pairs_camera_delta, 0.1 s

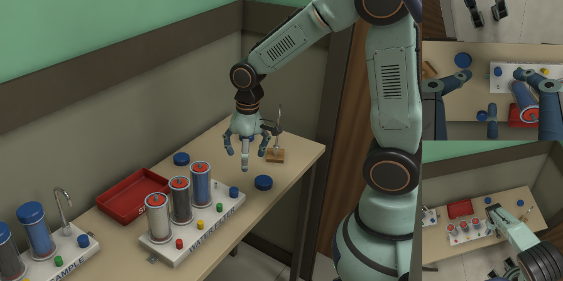R 96 46 1093, 2 84 53, -92 22 -33, 79, tips 0 -48 146, 41 24 146, -42 23 146. Base. Camera 1619, -2 -84 -54

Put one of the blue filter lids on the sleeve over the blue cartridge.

position x=+32 y=+0 z=+44 rotation rx=+0.5 ry=-4.4 rz=-3.3 grip=+1 thumb thumb_x=+0 thumb_y=+0 thumb_z=+0 index index_x=+0 index_y=+0 index_z=+0 middle middle_x=+0 middle_y=+0 middle_z=+0 | base forward=+0 left=+0 turn_left=+0.0
